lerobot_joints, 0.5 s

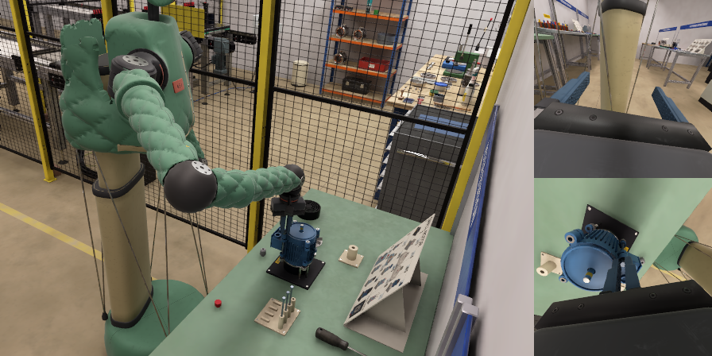R joints 75 55 -104 120 -111 72 -41, 598 -240 190, 0 0 -100, -94 -34 0, 9. L joints -53 50 -14 98 122 -89 29, -27 354 -4, -38 -92 4, -92 37 -11, 110. Torso joints 911. Base. Camera 656 -1449 1036, -10 88 -47, 99 15 7
{"right_j1.pos": 75.2, "right_j2.pos": 55.4, "right_j3.pos": -104.0, "right_j4.pos": 119.9, "right_j5.pos": -111.1, "right_j6.pos": 72.1, "right_j7.pos": -40.9, "right_grip.pos": 8, "left_j1.pos": -52.6, "left_j2.pos": 49.9, "left_j3.pos": -14.0, "left_j4.pos": 98.4, "left_j5.pos": 121.9, "left_j6.pos": -88.7, "left_j7.pos": 28.9, "left_grip.pos": 100, "t1.pos": 910.9, "forward.pos": 0.0, "left.pos": 0.0, "turn_left.pos": 0.0}

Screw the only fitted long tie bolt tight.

{"right_j1.pos": 69.9, "right_j2.pos": 55.8, "right_j3.pos": -97.7, "right_j4.pos": 119.7, "right_j5.pos": -112.3, "right_j6.pos": 75.2, "right_j7.pos": 22.6, "right_grip.pos": 0, "left_j1.pos": -52.5, "left_j2.pos": 49.9, "left_j3.pos": -14.0, "left_j4.pos": 98.3, "left_j5.pos": 121.9, "left_j6.pos": -88.7, "left_j7.pos": 28.9, "left_grip.pos": 100, "t1.pos": 911.6, "forward.pos": 0.0, "left.pos": 0.0, "turn_left.pos": 0.0}
